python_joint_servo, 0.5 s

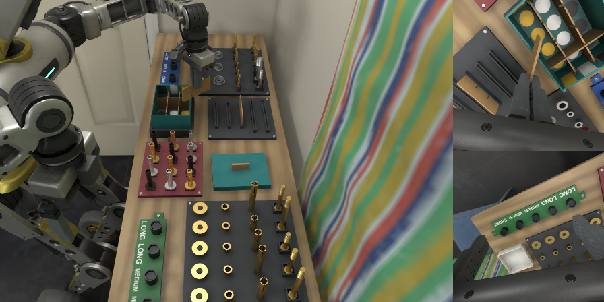R joints 127 68 -93 111 -64 113 -131, 342 -306 271, 0 0 -100, 0 100 0, 110. L joints 88 58 -76 112 -86 102 -75, 405 249 132, 0 0 -100, -78 63 0, 1. Torso joints 335. Base. Camera 619 -617 777, -9 68 -72, 99 17 4
right.servo_j([2.210, 1.185, -1.620, 1.946, -1.124, 1.977, -2.293])
right.gripper.move(0.110)
left.servo_j([1.534, 1.016, -1.319, 1.955, -1.505, 1.781, -1.303])
left.gripper.move(0.001)
torso.move(0.335)
base.move(0.000, 0.000, 0.000)

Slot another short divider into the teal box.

left.servo_j([1.539, 1.063, -1.275, 2.104, -1.439, 1.808, -1.555])
left.gripper.move(0.000)
